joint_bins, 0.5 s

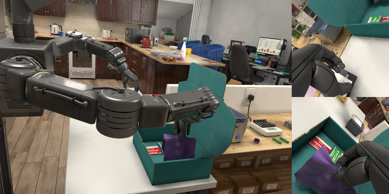R joints 86 46 -88 70 123 -73 -71, 573 -219 925, 0 1 -100, 1 100 1, 2, tips 14 35 103, 18 50 105, 3 48 105, -11 46 103, -24 46 92. L joints 114 67 -116 122 78 -48 30, 488 212 962, 0 0 -100, -86 50 0, 30, tips 12 -18 104, 18 -61 106, 3 -60 106, -11 -61 102, -23 -63 92. Torso joints 672. Base. Camera 217 -854 1302, 30 90 -31, 95 -29 9

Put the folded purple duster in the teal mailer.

118 128 129 121 126 130 118 0 128 128 128 128 128 128 128 128 128 128 128 128 128 128 128 128 128 128 128 128 128 128 94 128 128 128 128 128 128 128 128 128 128 128 128 128 128 128 128 128 128 128
